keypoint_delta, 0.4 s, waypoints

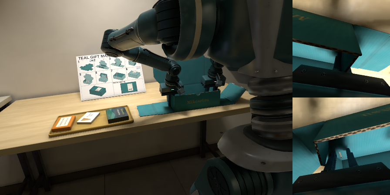R 316 351 953, -6 95 30, -99 -1 -16, 31. L 100 363 917, -4 95 32, -99 1 -16, 3. Base. Camera 380, -3 33 94, 100 8 0

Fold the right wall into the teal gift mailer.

R507500503478499495521500503 L498515497503500503494500501 B500500500
